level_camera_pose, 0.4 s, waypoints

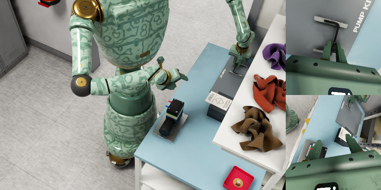R 176 1084 962, 58 70 40, 74 -67 10, 69. L 544 1271 1267, 2 100 -1, -86 2 51, 15. Base. Camera 1296, 1 77 63, 100 -1 0
R544771491558570540574433510069 L636818567502600499414502551015 B500500500

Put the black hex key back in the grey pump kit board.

L636805567502600499414502551055
